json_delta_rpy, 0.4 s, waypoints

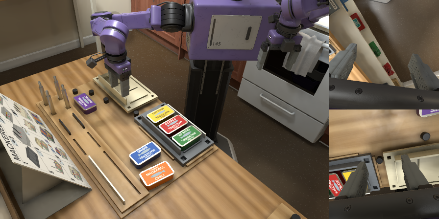R 345 -446 153, 0 1 -100, -79 -61 -1, 61. L 346 97 258, 0 0 -100, 0 100 0, 94. Base. Camera 1132 -341 757, -74 6 -67, 4 100 4

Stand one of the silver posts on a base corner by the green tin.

{"right": {"position": {"x": -26.8, "y": -130.0, "z": 14.4}, "rotation": {"roll": -0.5, "pitch": 0.1, "yaw": -0.1}, "grip": 0.32}, "left": {"position": {"x": -0.4, "y": 0.0, "z": -0.2}}, "base": {"forward": -0.1, "left": 0.0, "turn_left": 0.0}}
